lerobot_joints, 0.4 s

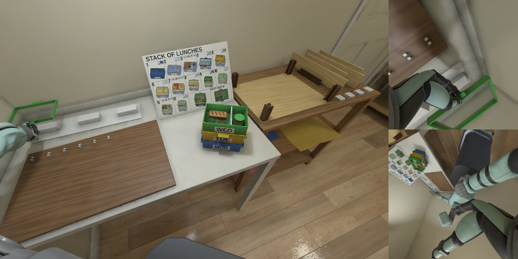R joints 140 135 -75 81 -60 152 -67, 139 -451 630, 38 83 41, -28 53 -80, 81, tips 13 -10 103, 18 89 104, 3 90 105. L joints -10 75 6 69 50 -34 -122, 375 822 111, 66 75 2, -1 -1 100, 0, tips 12 -31 104, 18 -43 105, 4 -43 104. Torso joints 246. Base. Head 16 42. Camera 134 24 570, 63 21 -75, 28 -96 -3
{"right_j1.pos": 140.4, "right_j2.pos": 135.1, "right_j3.pos": -75.3, "right_j4.pos": 80.7, "right_j5.pos": -60.0, "right_j6.pos": 151.9, "right_j7.pos": -66.6, "right_grip.pos": 100, "right_thumb_x.pos": 12.6, "right_thumb_y.pos": -10.4, "right_thumb_z.pos": 103.3, "right_index_x.pos": 17.8, "right_index_y.pos": 89.0, "right_index_z.pos": 104.3, "right_middle_x.pos": 3.4, "right_middle_y.pos": 89.6, "right_middle_z.pos": 105.3, "left_j1.pos": -10.3, "left_j2.pos": 74.9, "left_j3.pos": 6.4, "left_j4.pos": 68.5, "left_j5.pos": 49.8, "left_j6.pos": -33.7, "left_j7.pos": -121.8, "left_grip.pos": 0, "left_thumb_x.pos": 12.0, "left_thumb_y.pos": -31.0, "left_thumb_z.pos": 104.0, "left_index_x.pos": 17.7, "left_index_y.pos": -43.0, "left_index_z.pos": 105.3, "left_middle_x.pos": 3.9, "left_middle_y.pos": -43.4, "left_middle_z.pos": 103.9, "t1.pos": 246.5, "forward.pos": 0.0, "left.pos": 0.0, "turn_left.pos": 0.0, "pan.pos": 16.1, "tilt.pos": 41.7}

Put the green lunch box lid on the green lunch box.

{"right_j1.pos": 140.4, "right_j2.pos": 135.1, "right_j3.pos": -75.3, "right_j4.pos": 80.7, "right_j5.pos": -60.0, "right_j6.pos": 151.9, "right_j7.pos": -66.7, "right_grip.pos": 100, "right_thumb_x.pos": 12.6, "right_thumb_y.pos": -10.3, "right_thumb_z.pos": 103.3, "right_index_x.pos": 17.8, "right_index_y.pos": 89.0, "right_index_z.pos": 104.3, "right_middle_x.pos": 3.4, "right_middle_y.pos": 89.6, "right_middle_z.pos": 105.3, "left_j1.pos": -10.9, "left_j2.pos": 73.6, "left_j3.pos": 8.2, "left_j4.pos": 69.4, "left_j5.pos": 45.6, "left_j6.pos": -33.2, "left_j7.pos": -119.9, "left_grip.pos": 0, "left_thumb_x.pos": 15.6, "left_thumb_y.pos": -52.4, "left_thumb_z.pos": 94.8, "left_index_x.pos": 16.4, "left_index_y.pos": -30.5, "left_index_z.pos": 99.6, "left_middle_x.pos": 4.5, "left_middle_y.pos": -36.7, "left_middle_z.pos": 100.3, "t1.pos": 246.5, "forward.pos": 0.0, "left.pos": 0.2, "turn_left.pos": 0.0, "pan.pos": 16.0, "tilt.pos": 41.6}
